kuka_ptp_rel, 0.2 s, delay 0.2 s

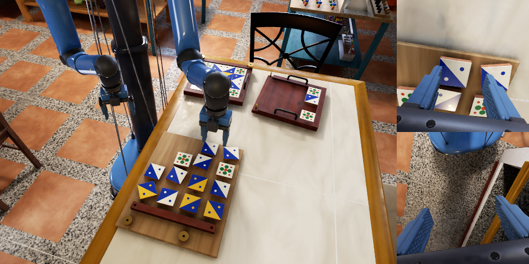R joints -32 -10 125 0 -115 32, 312 -69 1022, 0 0 -100, 0 100 0, 94. L joints 4 24 93 0 -114 -34, 573 252 1081, 6 1 -100, 50 87 4, 61. Torso joints 845. Base. Camera 1154 64 1793, -65 15 -74, 21 98 1

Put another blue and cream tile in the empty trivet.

R: PTP_REL {A1 0.11, A2 0.02, A3 -0.04, A4 0.03, A5 0.01, A6 -0.09}
L: PTP_REL {A1 -0.17, A2 0.32, A3 -0.85, A4 0.18, A5 -0.03, A6 0.18}
